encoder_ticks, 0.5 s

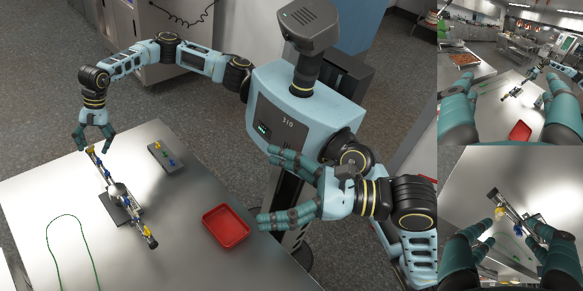R joints 100 70 -95 91 -81 74 57, 546 -357 980, 28 21 -94, -78 61 -10, 54, tips 19 -35 131, 19 35 131, -19 35 131, -19 -34 131. L joints 35 64 21 123 -68 71 -80, 413 230 1291, 60 -78 -19, -74 -63 24, 112, tips 19 66 131, 19 -66 131, -19 -66 131, -19 66 131. Torso joints 656. Base. Camera 723 439 1738, -47 -53 -70, -79 61 6
3182,2848,972,3085,1125,2895,2699,54,19,-35,131,19,35,131,-19,35,131,-19,-34,131,2443,2772,2286,3448,1275,2857,1138,112,19,66,131,19,-66,131,-19,-66,131,-19,66,131,656,0,0,2048

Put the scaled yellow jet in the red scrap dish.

3204,2823,924,3050,1066,2890,3098,37,19,-26,131,19,26,131,-19,26,131,-19,-26,131,2441,2771,2287,3449,1274,2857,1138,112,19,66,131,19,-66,131,-19,-66,131,-19,66,131,657,0,0,2048
